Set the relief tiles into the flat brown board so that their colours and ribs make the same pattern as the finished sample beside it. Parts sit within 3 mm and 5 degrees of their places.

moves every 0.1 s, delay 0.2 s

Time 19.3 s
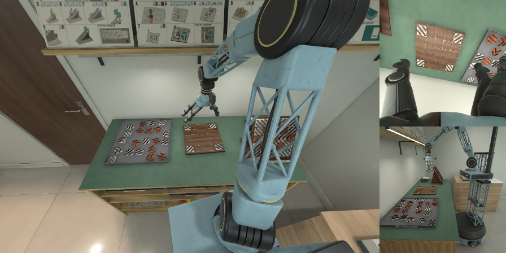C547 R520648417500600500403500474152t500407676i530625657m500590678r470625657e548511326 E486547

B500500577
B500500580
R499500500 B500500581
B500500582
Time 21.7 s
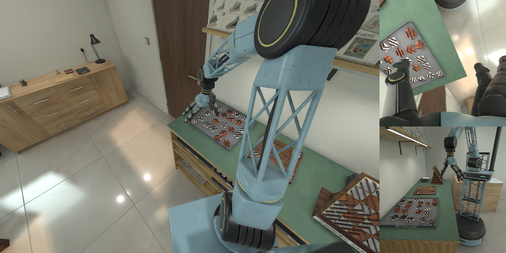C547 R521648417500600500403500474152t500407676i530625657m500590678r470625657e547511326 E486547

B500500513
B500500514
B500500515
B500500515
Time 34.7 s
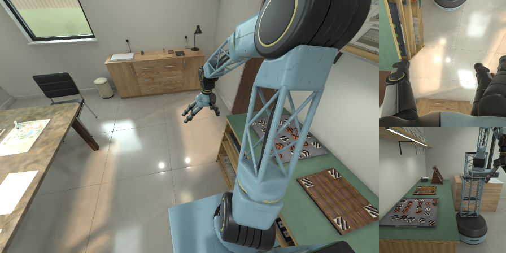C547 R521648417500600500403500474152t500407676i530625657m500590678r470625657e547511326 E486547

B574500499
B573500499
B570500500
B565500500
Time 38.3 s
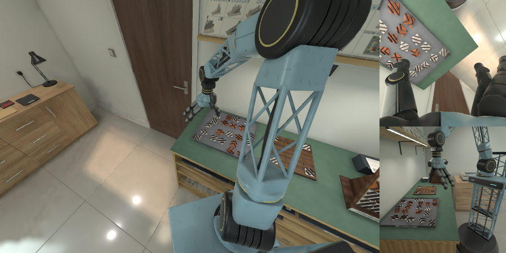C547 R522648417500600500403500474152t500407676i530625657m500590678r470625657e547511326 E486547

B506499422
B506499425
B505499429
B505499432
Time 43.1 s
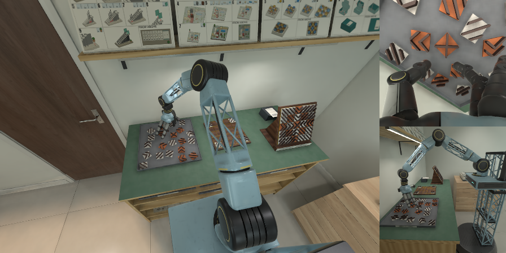C547 R458710448500600500442500419053t500460676i530624657m500536678r470624657e517564382 E486547

R509500484
R510501482i500502498r500502498
R509504484
R507506489500499500500
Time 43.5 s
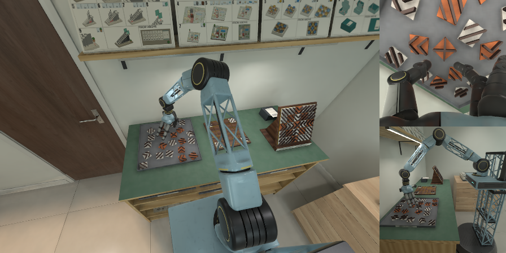C547 R460710444500600500442500419053t500460676i530623658m500537678r470623658e518562381 E486547

R504505495
hold
hold
R500500500
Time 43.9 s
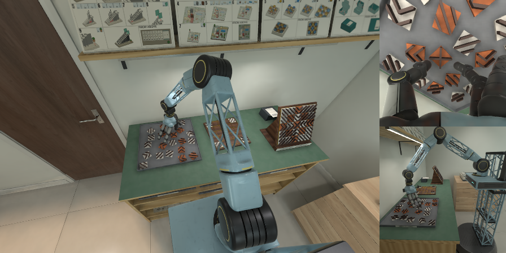C547 R463712439500600500443500418053t500460676i530623659m500537678r470623659e519559379 E486547

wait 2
R500506500
R501511501
R501514501
R500512501
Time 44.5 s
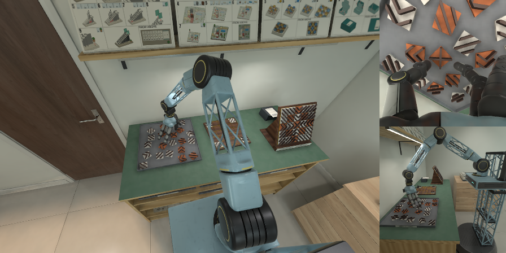C547 R463712439500600500443500418053t500460676i530623659m500537678r470623659e519560380 E486547

R500508500
R500504500500500501500
R500502500
hold
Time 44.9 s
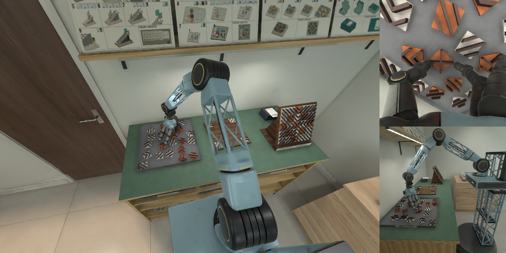C547 R463717439500600500443500418053t500461676i530623659m500537678r470623659e518563382 E486547

hold
Rt500503500i500502498m500497500r500502498
Rt500505500m500496500
hold
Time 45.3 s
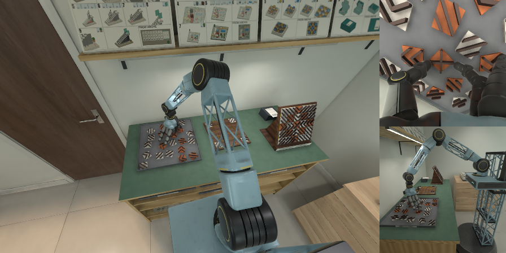C547 R463718440500600500443500418052t500461676i530623659m500537678r470623659e519563382 E486547

Rt500505500m500496500
Rt500505500
Rm500496500
Rt500499500
Rm500496501
Rm500496501
Rm500496500
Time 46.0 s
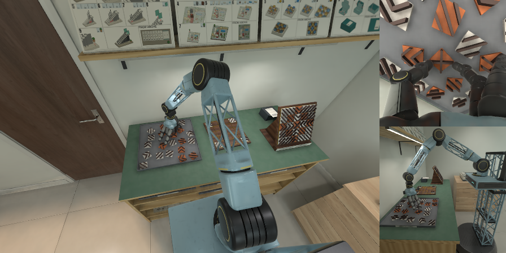C547 R463717440500600500443500418045t500464676i530622659m500532678r470622659e519563382 E486547

Rm500495500
Rm500495500
hold
Rt500503499i500502498m500496499r500502498
Rt500506499i500499500m500492498r500499500
Rt500509498i500495504m500487496r500495504
R501498500i500493506r500493506
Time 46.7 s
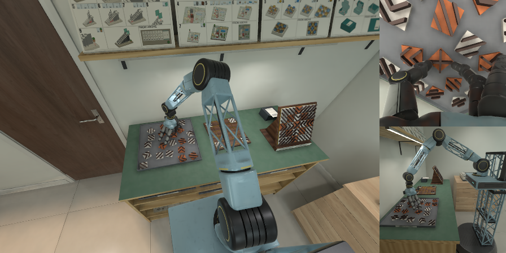C547 R463717439499600500443499418044t500463676i530622660m500530678r470622660e519563382 E486547

R501491500i500494505r500494505
R503483501i500495503r500495503
R508477500i500496503r500496503
R518477500
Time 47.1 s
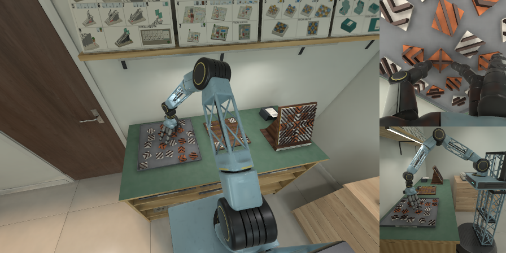C547 R464715439499600500443500418044t500463676i530612667m500530678r470612667e519562381 E486547

R528479502i500501499r500501499
R539482503499499500500
R547486503
R553491503500499500500i500497502r500497502
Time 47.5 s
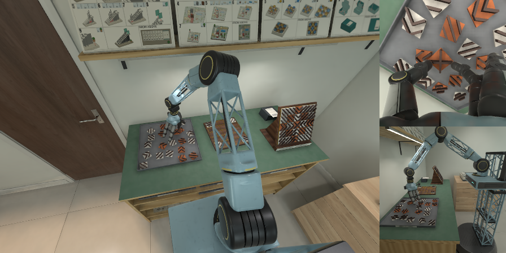C547 R472706440499600500443500418044t500463676i530608670m500530678r470608670e525556378 E486547

R554495503500499500500i500495503r500495503
R554498503
R554500504499499499500
R554500504
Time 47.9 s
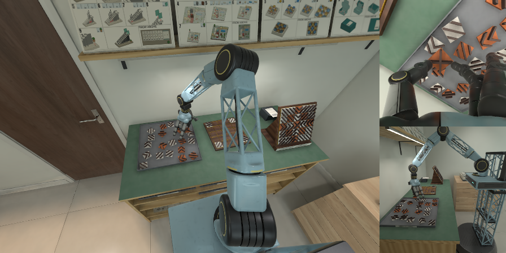C547 R493703442499600500444500417044t500463676i530605672m500530678r470605672e539550376 E486547

R554500503500499500500i500498501r500498501
R554500503500499500500
R554500503500499500500
R553501503500499500500i500498501r500498501
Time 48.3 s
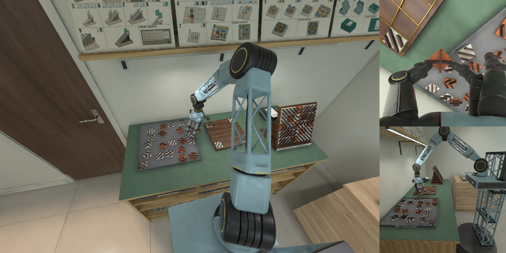C547 R515703443499600500445500416044t500463676i530602673m500530678r470602673e552549374 E486547

R553500503500499499500
R554500503500498499500
R553500504
R554501504500499500500
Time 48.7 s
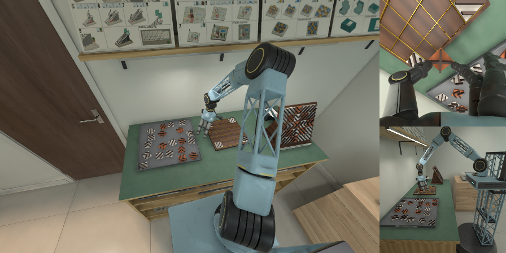C547 R537703445500600500447500415044t500463676i530601674m500530678r470601674e565549372 E486547

R554501504500499500500i500498501r500498501
R551502503
R545502502
R537503502500499500500
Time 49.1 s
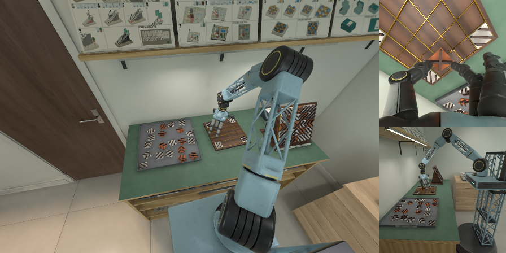C547 R559704447500600500449500414043t500463676i530600675m500530678r470600675e578550369 E486547

R529505502
R520507501
R512507501
R506506500
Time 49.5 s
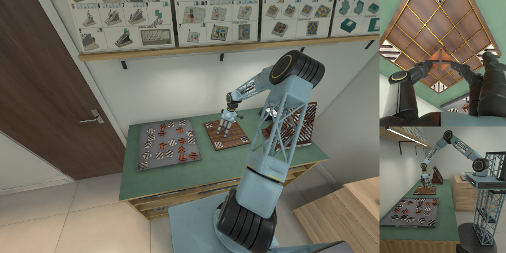C547 R573705448499600500450499414043t500463676i530599675m500530678r470599675e587553367 E486547

R502506500
R500505500
R500503500
R500501500
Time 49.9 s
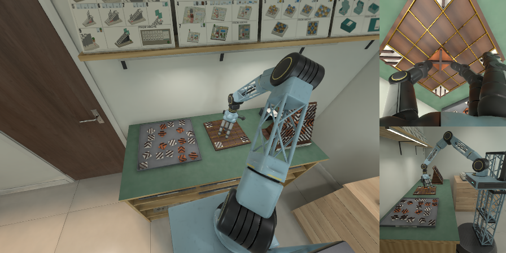C547 R575708448500600500450499414043t500463676i530599675m500530678r470599675e589555368 E486547

hold
hold
R498505500
R497509500500499500500
R497511500
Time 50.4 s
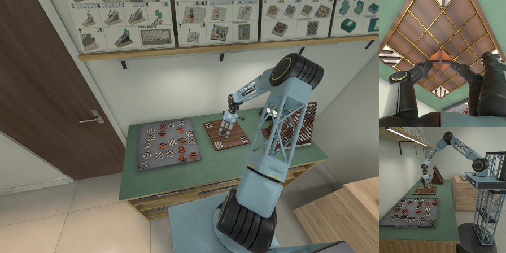C547 R575709448500600500449500414043t500463676i530599675m500529678r470599675e589556368 E486547

R498510500
R499509499
R499508500
hold
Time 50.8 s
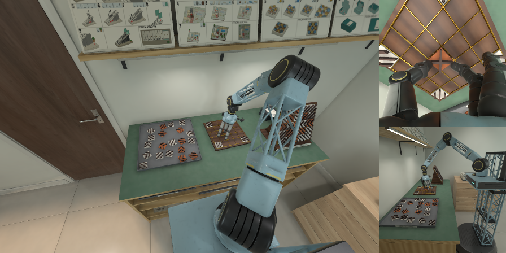C547 R574713448500600500450500413043t500463676i530599675m500529678r470599675e589558370 E486547

R500502500
hold
hold
Rt500507498i500502499m500490497r500502499
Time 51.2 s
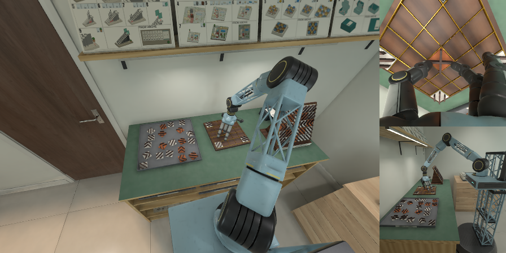C547 R574715448500600500450500413043t500463676i530599675m500530678r470599675e589559371 E486547

R500500500t500503500i500512493m500497499r500512493
Rt500499500i500516490m500505500r500516490
Rt500497500i500522484m500507500r500522484
R500500499i500516487m500508500r500516487
R500498499t500497500m500505500
R500493500t500497500m500502500
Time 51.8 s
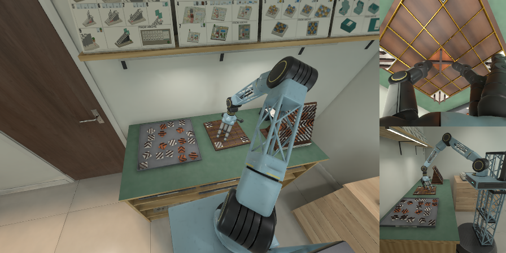C547 R574715448500600500450500413048t500463676i530618663m500534678r470618663e589559371 E486547

R499487500t500499500
R495481498
R488478495500499501500
R477480492500498500500
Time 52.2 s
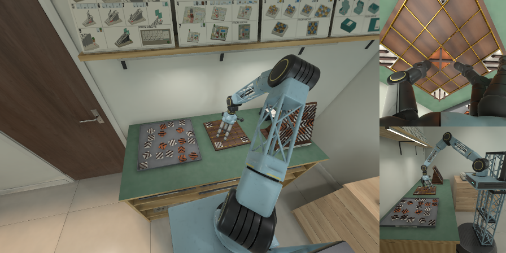C547 R574711448500600500450500413054t500460676i530624657m500537678r470624657e588557370 E486547

R467486488500498500500
R456492484500497500500
R450497481499496500500
R446499480500496500500
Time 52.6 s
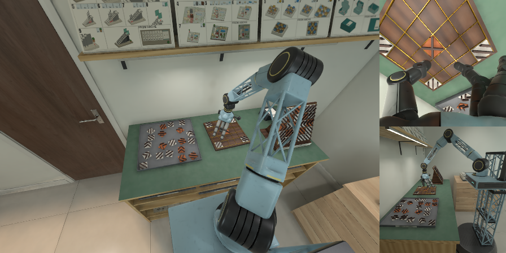C547 R564704444499600500452500412054t500460676i530624657m500537678r470624657e584551367 E486547

R445501480500496500500
R446500480500496500500
R447500480499496500500
R447500481499497500500
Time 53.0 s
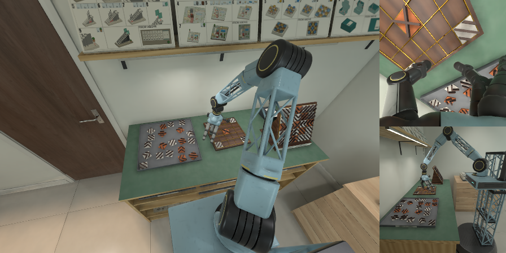C547 R542704436500600501457500410054t500460676i530624657m500537678r470624657e573545367 E486547

R446500481500496500500
R446499481500496500500
R446500480500496501500
R446500480499496501500
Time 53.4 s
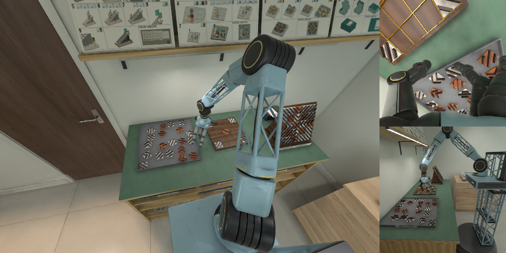C547 R520704427500600500462500407054t500460676i530624657m500537678r470624657e559542367 E486547

R446500480499496500500e464497500
R446499481500496500500
R446500481500496500500
R447500480500496500500
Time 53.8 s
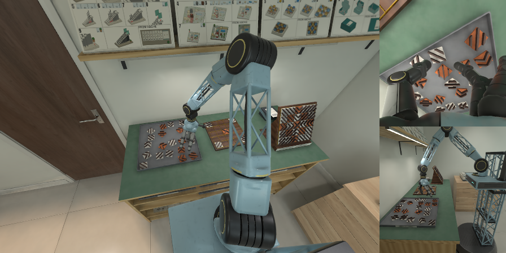C547 R498704419500600500467500405054t500460676i530624657m500537678r470624657e545541368 E486547

R446500480500497500500
R445499480500497500500
R446499480500496501500
R447500481500496501500
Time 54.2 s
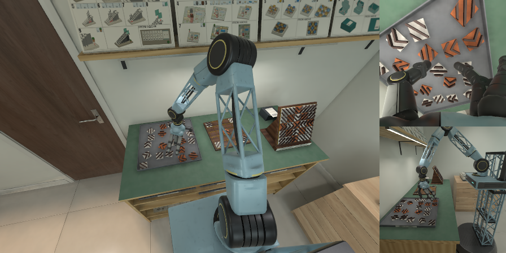C547 R476704411500600500472500404054t500460676i530624657m500537678r470624657e531540367 E486547

R447500481500496500500
R445500480500496500500
R445501480500496500500
R447506480500496500500
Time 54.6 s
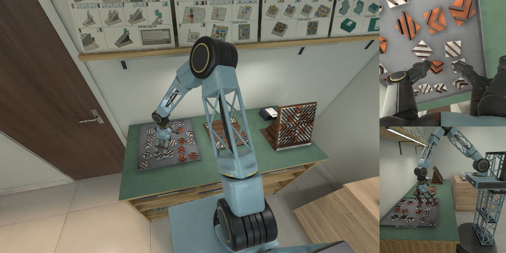C547 R454703403500600500477500403054t500460676i530624657m500537678r470624657e517542366 E486547

R447510481500496501500
R451511482500497501500
R458508485500497501500
R467507488
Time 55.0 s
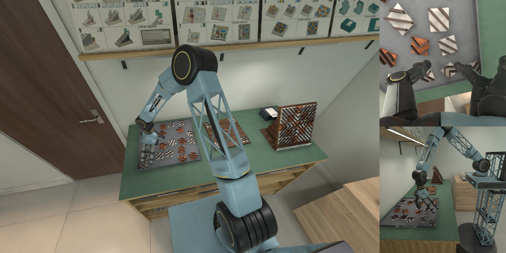C547 R433706394500600500483500402054t500460676i530624657m500537678r470624657e503547365 E486547

R475508491500498500500
R485509494
R492508496
R497504499
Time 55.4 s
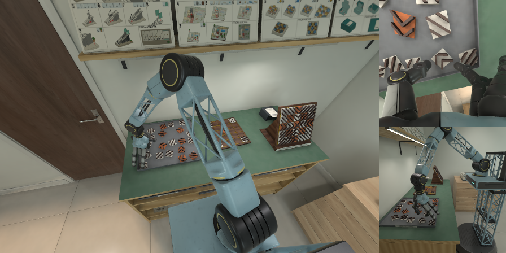C547 R420710389501600499485499401054t500460676i530624657m500537678r470624657e493552364 E486547

hold
hold
hold
R500503499501499501500t500503500m500497500
R499507498t500505500m500495500
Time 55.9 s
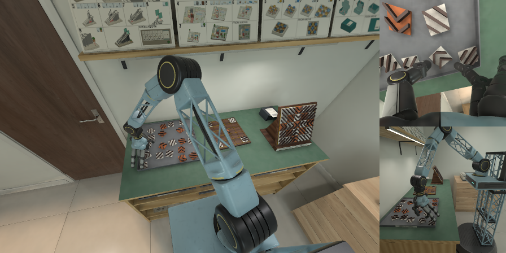C547 R418711389500600500485500401054t500460676i530624657m500537678r470624657e490554365 E486547

R498511497500499500500
R499512498500499500500t500505500m500496500
R500511499t500502500i500499501m500496500r500499501
R500508499i500501500m500499500r500501500
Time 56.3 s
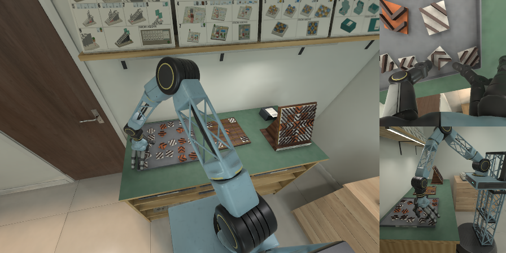C547 R418715388500600500487500401046t500464676i530624657m500533678r470624657e489555365 E486547

R500505499t500501500i500500501m500498500r500500501
R500504500m500500501
Ri500499501r500499501
Rm500501500
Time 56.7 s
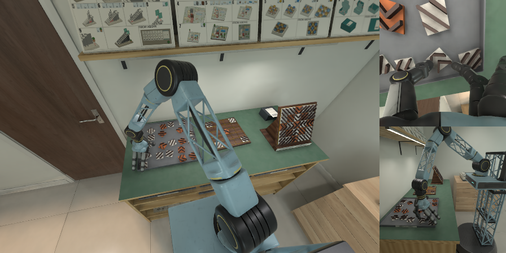C547 R418717388499600500487500401041t500466675i530625656m500531678r470625656e487557365 E486547

Ri500501499r500501499
hold
Rt500501501
Rt500504501
R500502499
Rt500505500
Rt500506500
hold
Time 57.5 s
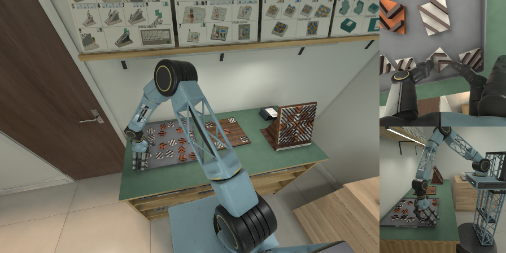C547 R418717388499600501487501401040t500468676i530623659m500532678r470623659e487557365 E486547

Rt500506500
Rt500506500
Rt500506500
Rt500502500m500499500
Rt500504498i500500499m500494498r500500499
Rt500507497i500497503m500489497r500497503
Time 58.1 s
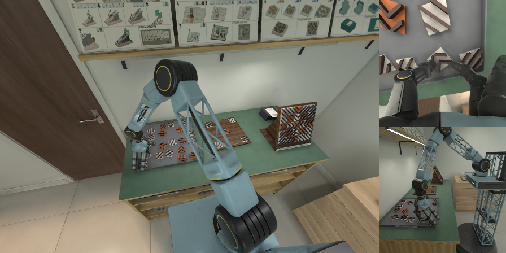C547 R418717388499600501487501401035t500473677i530623659m500532678r470623659e487557365 E486547

R500502498t500508497i500493506m500488497r500493506
R500496498i500492506r500492506
R501488499i500492506r500492506
R505480502500502500500i500493505r500493505
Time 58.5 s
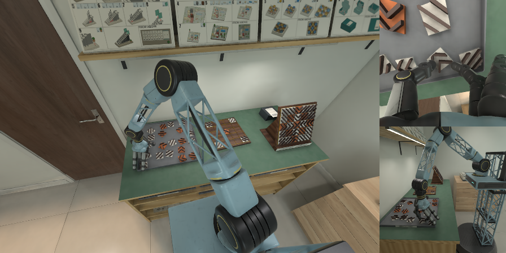C547 R418717388499600501487501401033t500473676i530618663m500529677r470618663e487557365 E486547

R512476506500504500500i500493504r500493504
R523477511499508500500
R533480516499512500500i500495503r500495503
R544485521499516500500i500493504r500493504
